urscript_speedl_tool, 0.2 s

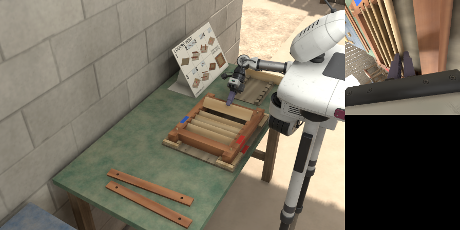R 244 1076 1501, -37 71 -60, 38 71 60, 7. Base. Camera 1171, -2 60 80, 100 4 0

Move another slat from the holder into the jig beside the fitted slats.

speedl(in_tool([-0.002, 0.001, 0.064, 0.00, 0.00, 0.00]), a=5)
rq_move(255)
set_base([0.000, 0.000, 0.00])
